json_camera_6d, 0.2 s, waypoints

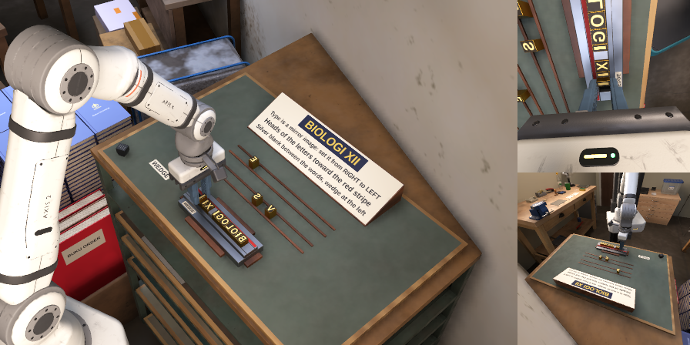R -125 47 1337, 0 67 75, -77 48 -43, 19. Camera 1092, 0 -67 -75
{"arm": {"position": [-0.125, 0.047, 1.337], "rotation": [0.641, 0.574, -0.510, -0.768, 0.476, -0.429], "gripper": 0.019}}

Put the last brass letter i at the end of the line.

{"arm": {"position": [-0.124, 0.052, 1.341], "rotation": [0.641, 0.573, -0.510, -0.767, 0.478, -0.428], "gripper": 0.000}}
